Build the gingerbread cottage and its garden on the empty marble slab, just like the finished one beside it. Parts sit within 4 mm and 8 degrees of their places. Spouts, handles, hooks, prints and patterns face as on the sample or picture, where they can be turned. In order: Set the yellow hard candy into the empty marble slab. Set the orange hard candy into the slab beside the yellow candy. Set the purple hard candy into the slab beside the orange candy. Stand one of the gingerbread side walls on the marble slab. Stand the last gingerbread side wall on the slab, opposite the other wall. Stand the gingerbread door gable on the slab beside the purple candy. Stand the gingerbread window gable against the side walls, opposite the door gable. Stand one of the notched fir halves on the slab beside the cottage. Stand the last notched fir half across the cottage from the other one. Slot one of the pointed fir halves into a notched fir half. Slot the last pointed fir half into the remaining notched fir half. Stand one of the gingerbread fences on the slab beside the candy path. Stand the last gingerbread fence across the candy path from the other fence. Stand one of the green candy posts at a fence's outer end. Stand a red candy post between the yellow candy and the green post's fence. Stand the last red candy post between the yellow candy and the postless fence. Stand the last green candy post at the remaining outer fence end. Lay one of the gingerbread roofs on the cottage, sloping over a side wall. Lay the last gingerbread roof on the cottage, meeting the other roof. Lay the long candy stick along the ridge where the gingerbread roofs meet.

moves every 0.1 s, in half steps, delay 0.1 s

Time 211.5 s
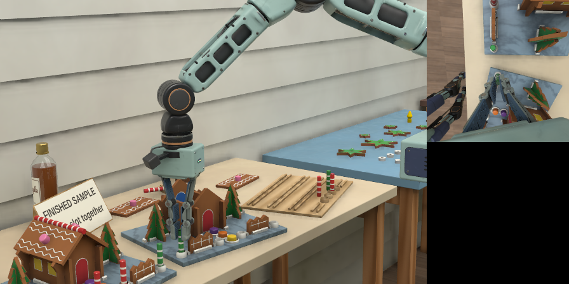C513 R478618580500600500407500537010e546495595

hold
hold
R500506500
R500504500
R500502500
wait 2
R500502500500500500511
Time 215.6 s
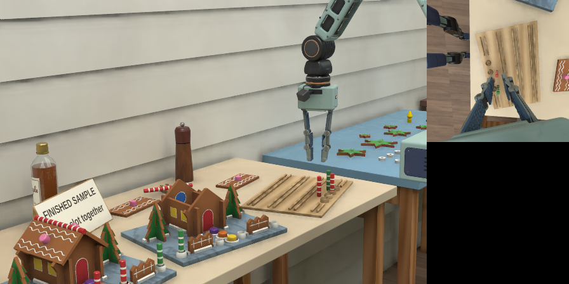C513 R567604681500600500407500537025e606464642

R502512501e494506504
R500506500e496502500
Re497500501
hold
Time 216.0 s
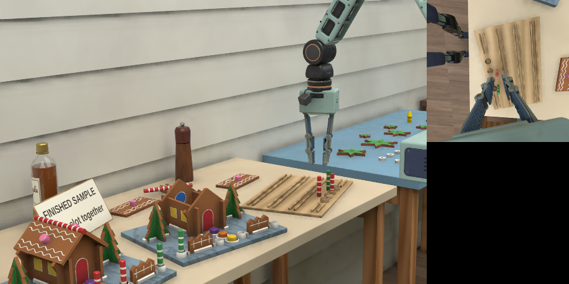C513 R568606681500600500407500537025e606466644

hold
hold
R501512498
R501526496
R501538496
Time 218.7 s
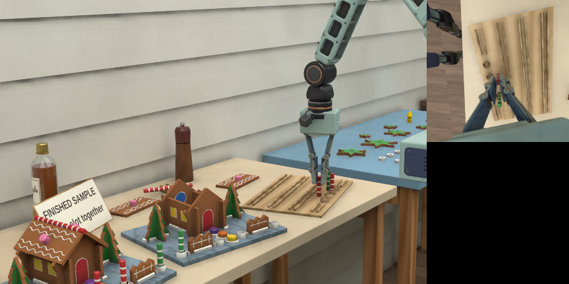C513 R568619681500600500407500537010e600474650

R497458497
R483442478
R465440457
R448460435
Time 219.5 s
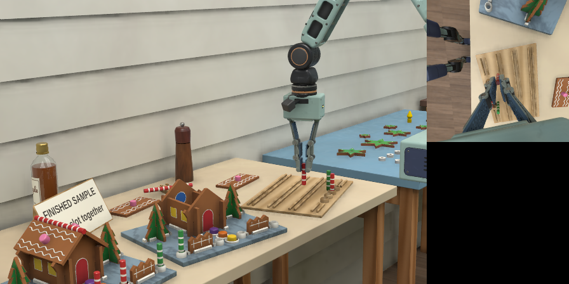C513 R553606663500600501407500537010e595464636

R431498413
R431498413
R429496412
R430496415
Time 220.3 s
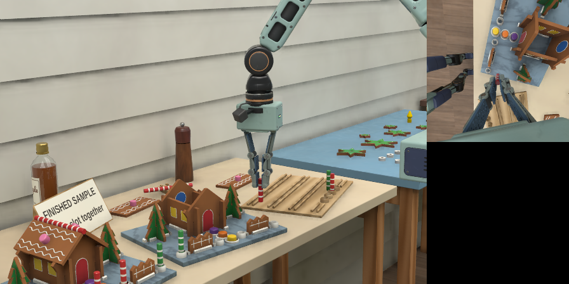C513 R522605625500600501407500537010e576466618

R428496414
R428498414
R433504418
R448522435
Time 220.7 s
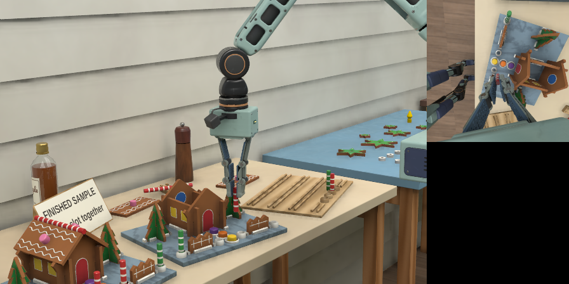C513 R506604606501600501407500537010e567471610

R463540456
R483538478
R494526493
R500512500
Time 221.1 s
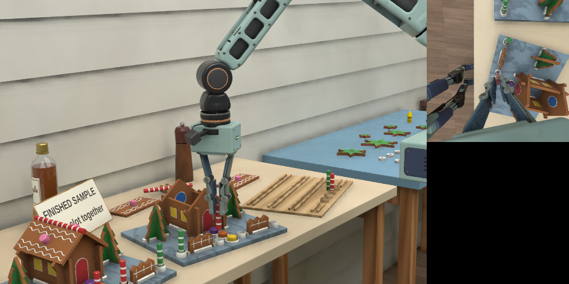C513 R498611596501600501407500537010e558478604

R500504500
R500502500
hold
R500500500
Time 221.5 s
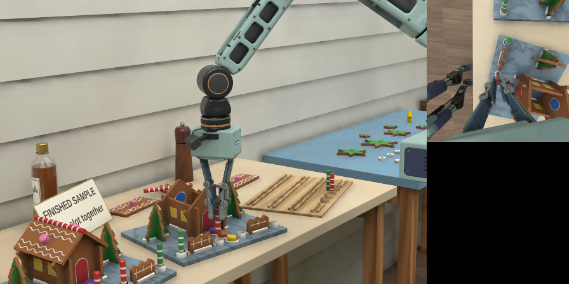C513 R498612596500600500407500537010e558479604

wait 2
R501508503
R501514503
R501516503
R502516501
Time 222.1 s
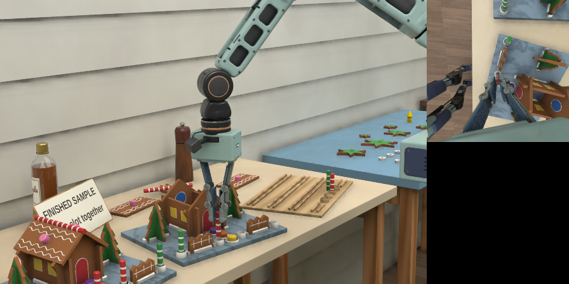C513 R498614596500600500407500537010e557480605

R502514501
R500514500
R500514500
R500516500
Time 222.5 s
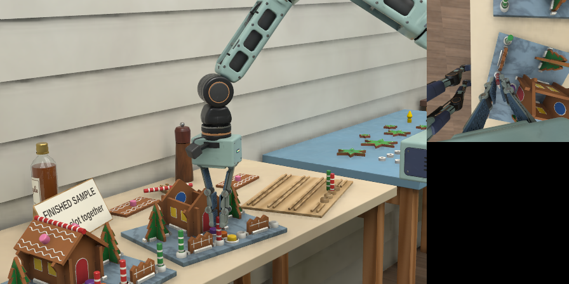C513 R498617596500600500407500537010e556481605

R500516500
R500516500
hold
hold
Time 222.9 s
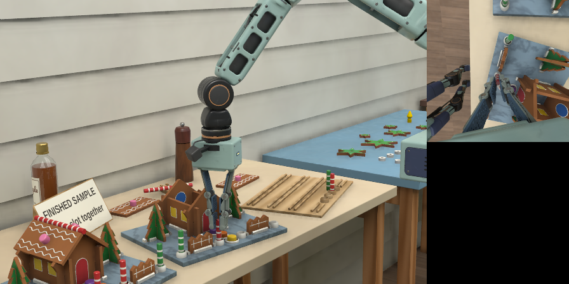C513 R498618596500600500407500537010e555483605

R500508500
R500504500
hold
hold
R500500500
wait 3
R500500500500500500511
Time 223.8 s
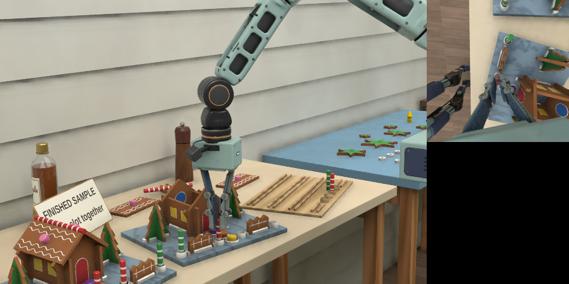C513 R498618596500600500407500537010e555482605

hold
hold
hold
hold
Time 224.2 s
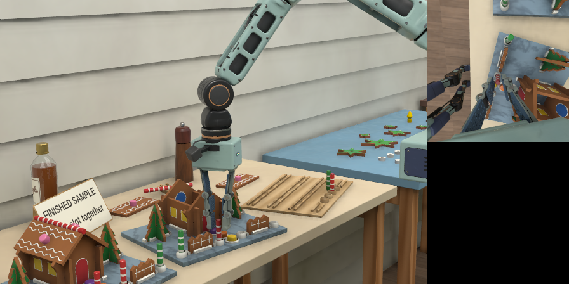C513 R498618596500600500407500537021e555482605

hold
R500484500500500500504
R504464506
R519448522
R537444542
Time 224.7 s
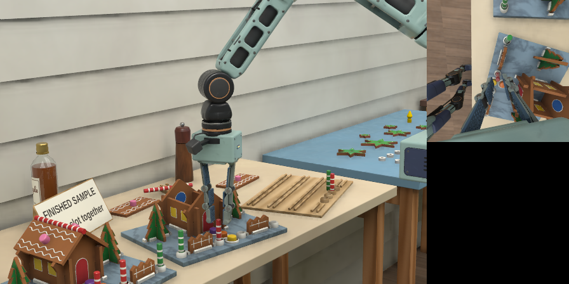C513 R499613597500600500407500537025e557480605

R555460562
R565484575
R570494581
R573494584
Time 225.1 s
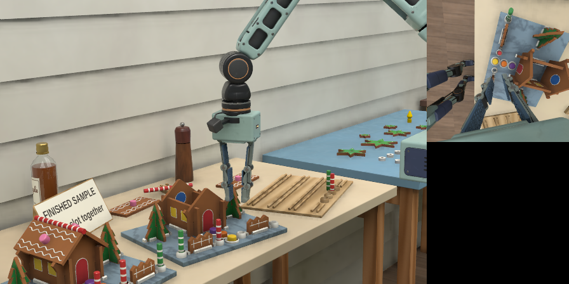C513 R511606611499600500407499537025e567471611

R573494584
R573494584
R570494581
R570494581
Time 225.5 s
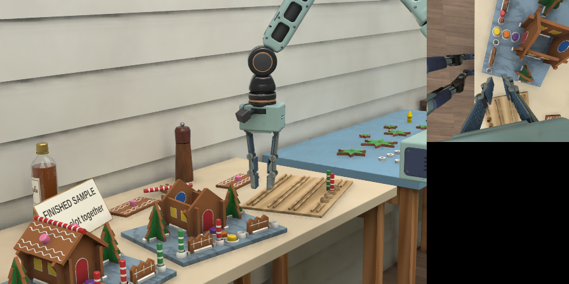C513 R527605629499600500407500537025e578465620

R572494581
R572494581
R572494581
R571494583
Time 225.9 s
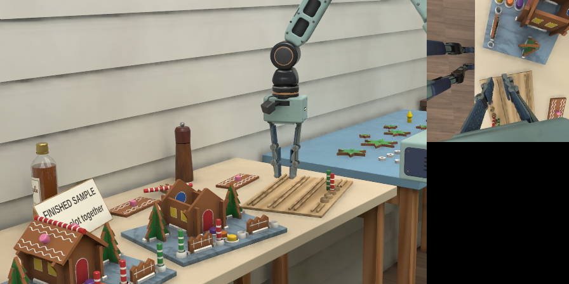C513 R543604646499600500407500537025e589462628

R571496583
R570494581
R572494581
R572494581
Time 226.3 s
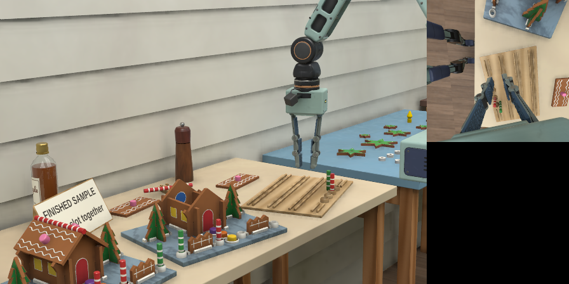C513 R558602664500600500407500537025e600461635

R572494581
R568496578
R556506565
R541516548503500499500
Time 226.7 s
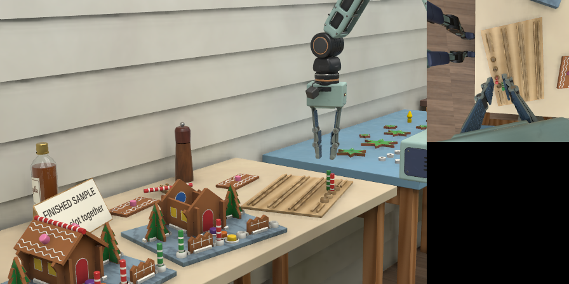C513 R574601681500600500407500537025e611463641

R522520526
R506516511
R501510503
R500506500
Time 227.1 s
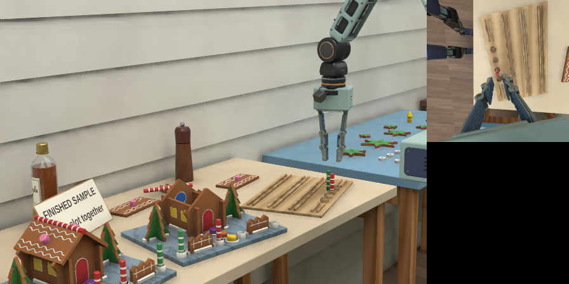C513 R578605686500600500407500537025e613465646

hold
hold
hold
R501512498
R500526496
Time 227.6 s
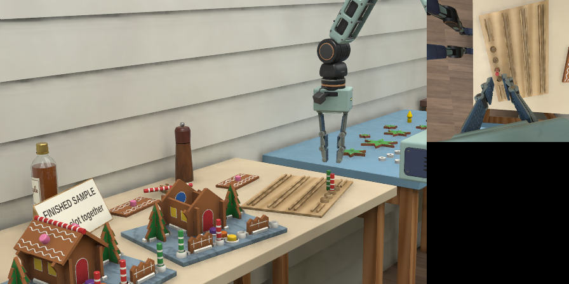C513 R578606686500600501407500537025e613466646

R500540496
R500546496498500499500
R501544498
R500538500
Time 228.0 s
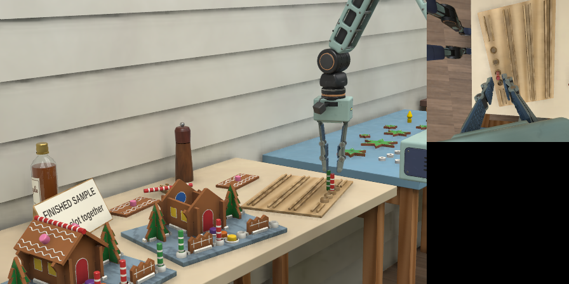C513 R578613685501600500407501537025e610470650

R500524500
R500512500
R500504500
hold
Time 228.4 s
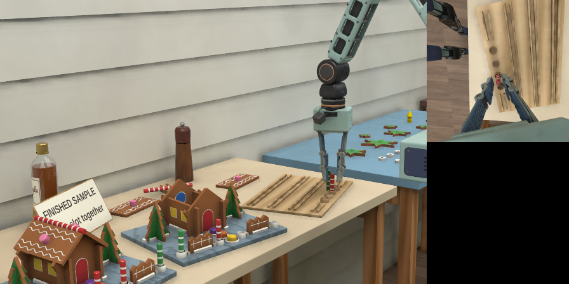C513 R578619685501600500407501537025e608474653

hold
R500500500500500500482
hold
hold
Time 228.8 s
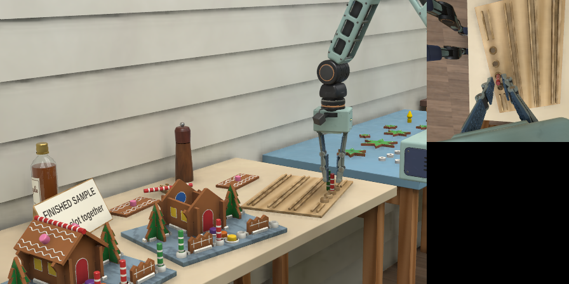C513 R578619685501600500407501537019e608474653

hold
hold
hold
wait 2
R500482500
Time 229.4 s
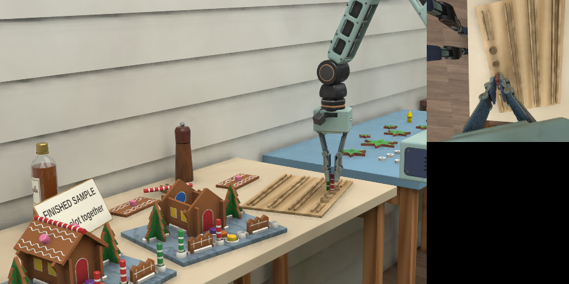C513 R578619685501600500407501537010e608474653

R497462497
R486444482e504462461
R469438462e494456448
R450456440
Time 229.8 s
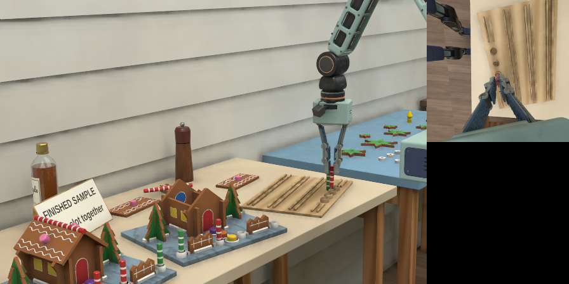C513 R577612684500600500407500537010e609469649

R437482424
R431496418
R430498415
R432498416
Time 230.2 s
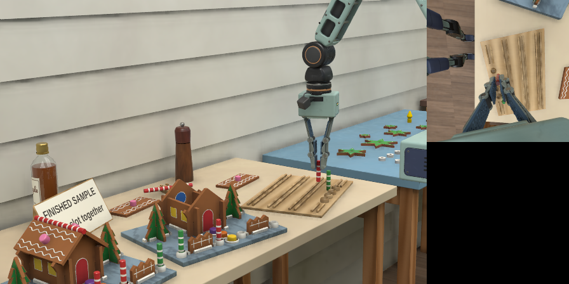C513 R564606669501600500407501537010e602463639

R431498418
R429496417
R430496415
R432496416
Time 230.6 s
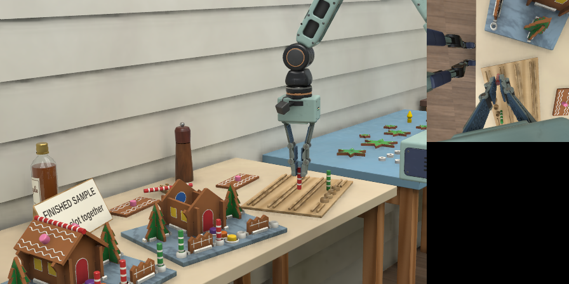C513 R549605651501600500407501537010e592462631

R431498418
R431498418
R432496416
R432496416
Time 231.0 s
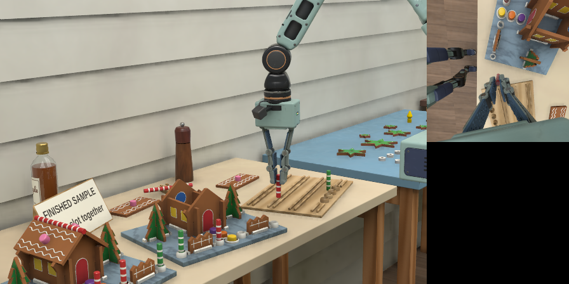C513 R534605633501600500407501537010e583463622

R430498415
R433500418
R436506422
R450524440
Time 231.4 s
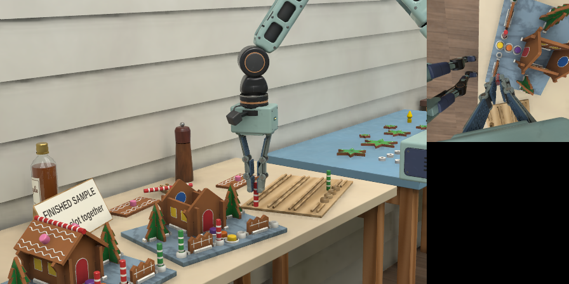C513 R519604615501600500407501537010e573466614

R468540462
R485536483
R495522496
R500510500
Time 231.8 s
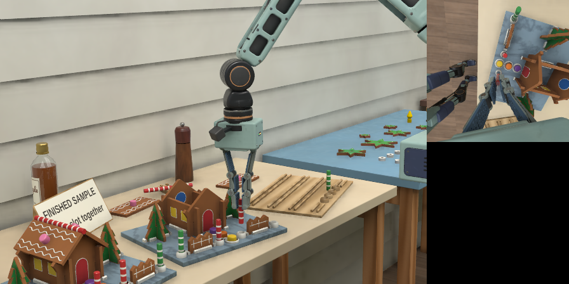C513 R511611605501600500407501537010e565472610

R502506501
hold
hold
hold
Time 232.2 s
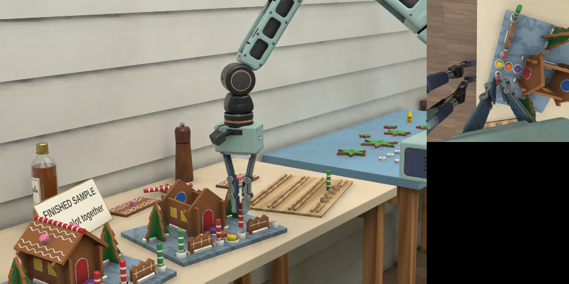C513 R511612605501600500407501537010e564473610

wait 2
R499508502
R499516504
R499516504
R499512502
R502512501
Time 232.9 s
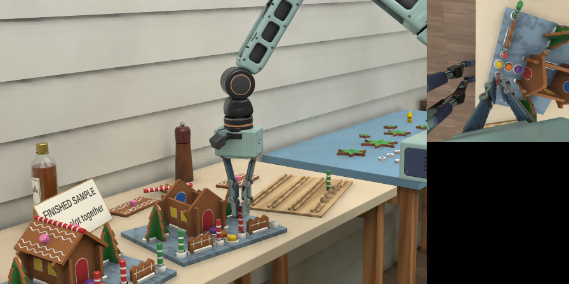C513 R511615606501600500407501537010e563475611

R500514500
R500514500
R500514500
R499516502
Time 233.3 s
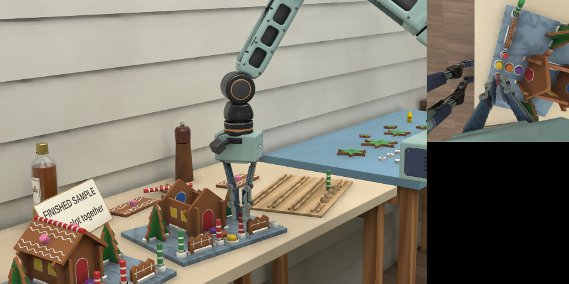C513 R511617606501600500407501537010e562476611

R499514502
hold
hold
R500506500
R500504500
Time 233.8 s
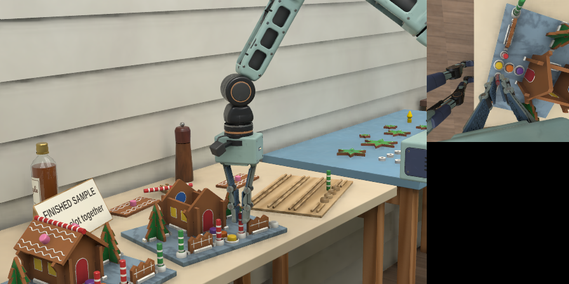C513 R511618606501600500407501537010e561477611

R500502500
hold
hold
R500502500500500500511
hold
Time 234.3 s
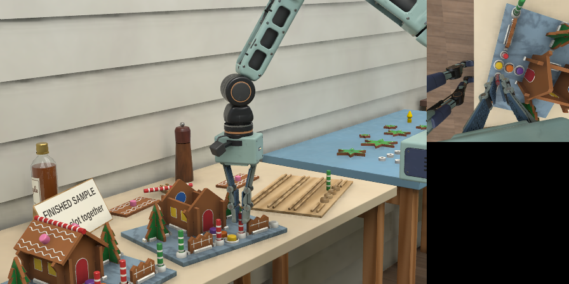C513 R511618606501600500407501537010e561477611

hold
hold
hold
hold
R501482503500500500504
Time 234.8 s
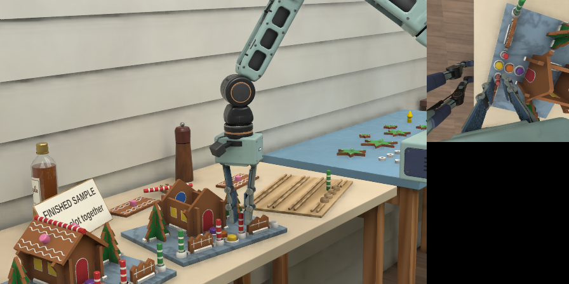C513 R511619606501600500407501537021e561477611

R504462506
R518446524
R536444546e551454513
R551460569
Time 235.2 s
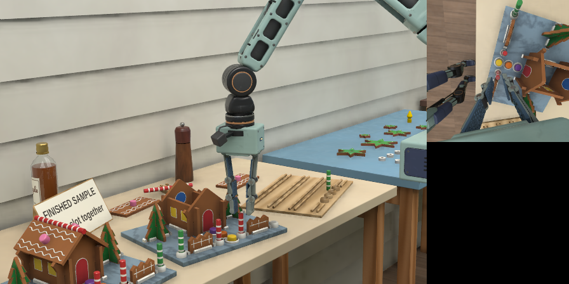C513 R512612608501600500407501537025e566472612

R560482583500500500500
R564494589
R566494590
R566494590
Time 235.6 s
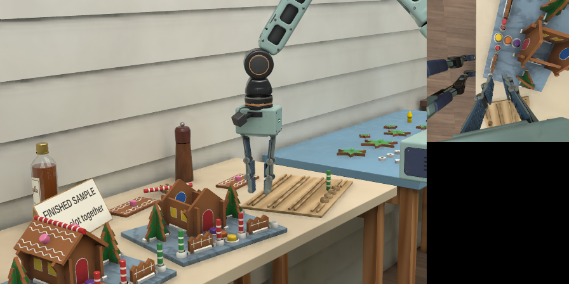C513 R525606625500600500407500537025e577466619

R566494590
R566494590
R565494587
R565494587
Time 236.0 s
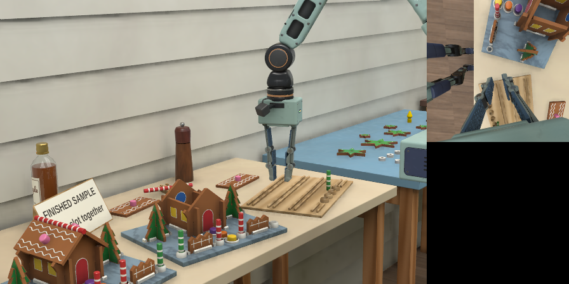C513 R539605644500600500407500537025e588463628

R566494590
R564494589502500501500
R564494589
R564494589
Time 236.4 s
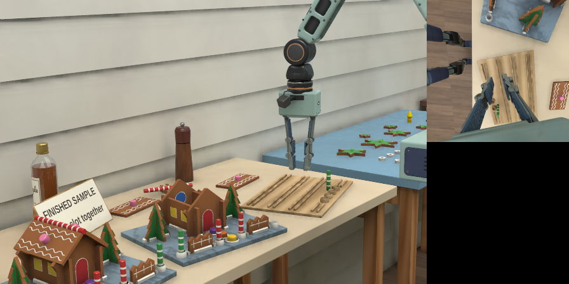C513 R554603663500600500407500537025e598463636

R564494589
R565494587
R564494585
R554504572
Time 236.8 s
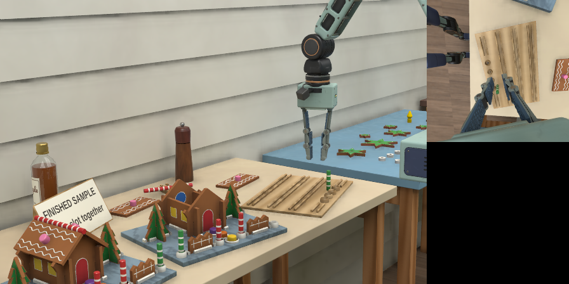C513 R568602682500600500407500537025e608465643

R541516554
R522520532
R506518511
R499510502
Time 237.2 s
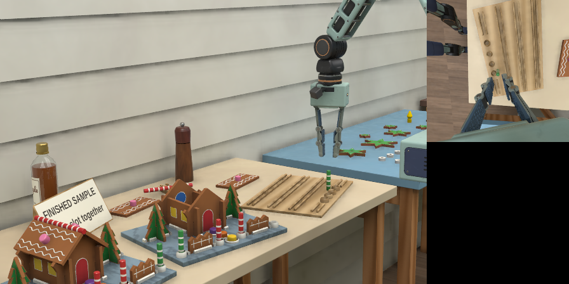C513 R577604695500600499407500537025e613468649

R500506500
hold
hold
hold
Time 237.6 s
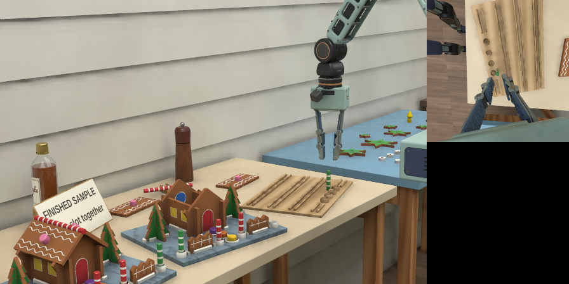C513 R577606695500600500407500537025e613469650

R499512497
R500526496
R499538497
R501544498
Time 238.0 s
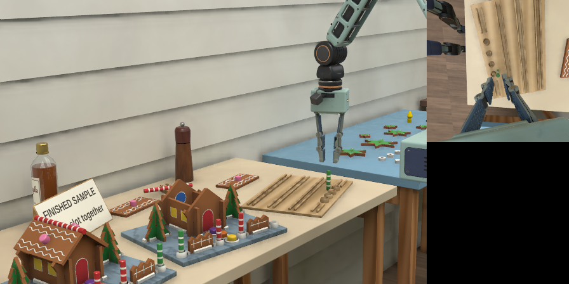C513 R577609694500600500407500537025e612471651

R500544500
R500536500
R500524500
R501514498
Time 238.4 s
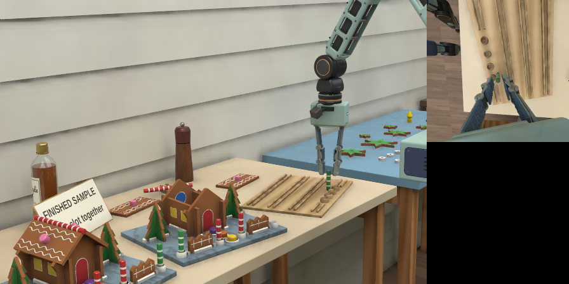C513 R577618694500600500407500537025e610476656

hold
hold
hold
R500500500500500500482
hold
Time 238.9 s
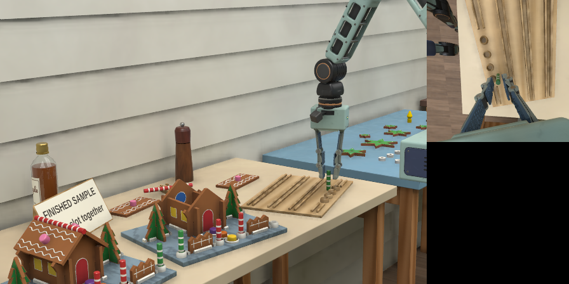C513 R577619694500600500407500537025e609477656

hold
hold
hold
hold
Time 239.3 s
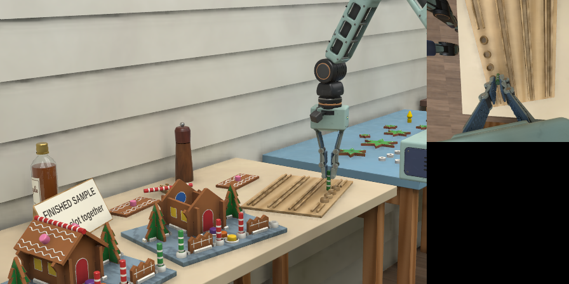C513 R577619694500600500407500537010e609477656

hold
hold
R500482500
R499464497
R491446484
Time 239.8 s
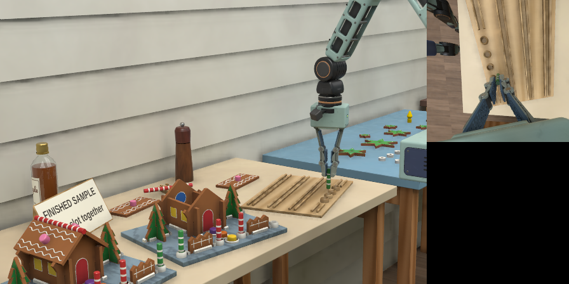C513 R577617694500600500407500537010e609476656

R480438464
R463456441
R449478420
R443494414
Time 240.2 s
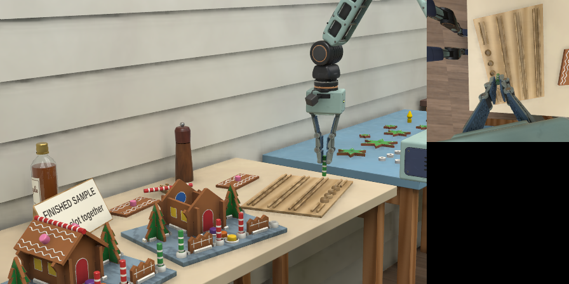C513 R571607685500600501407499537010e609467647

R444496412
R446498413
R446496413
R446496413e458490458
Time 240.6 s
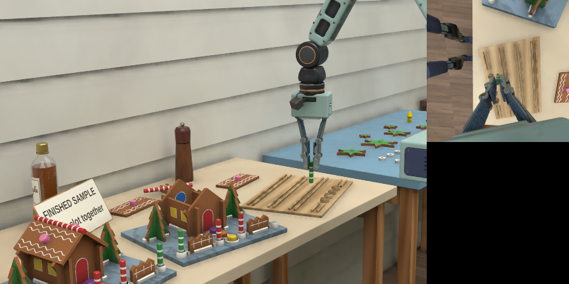C513 R559606665500600501407500537010e601463638

R446496413
R446498413
R446498413
R446496413
